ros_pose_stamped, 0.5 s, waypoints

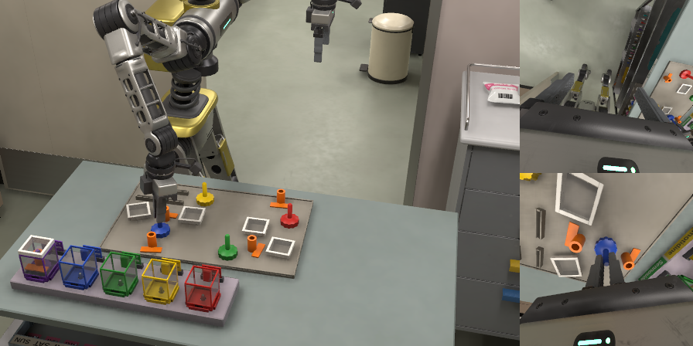R 100 -576 63, -8 -7 -99, 64 -77 0, 11. L 400 -53 307, 0 0 -100, 0 -100 0, 110. Base. Camera 676 -1867 1123, -20 80 -56, 97 24 0
right_pose: {position: {x: 0.1000, y: -0.5764, z: 0.0634}, orientation: {x: 0.939, y: 0.340, z: -0.050, w: 0.017}}
right_gripper: {position: 0.0108}
left_pose: {position: {x: 0.3997, y: -0.0529, z: 0.3067}, orientation: {x: -1.000, y: 0.000, z: 0.000, w: 0.000}}
left_gripper: {position: 0.1100}
base: {forward: 0.0000, left: 0.0000, turn_left: 0.000}

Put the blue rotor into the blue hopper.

right_pose: {position: {x: 0.0730, y: -0.6334, z: 0.1561}, orientation: {x: 0.946, y: 0.319, z: -0.051, w: 0.017}}
right_gripper: {position: 0.0080}
left_pose: {position: {x: 0.3997, y: -0.0528, z: 0.3067}, orientation: {x: -1.000, y: 0.000, z: 0.000, w: 0.000}}
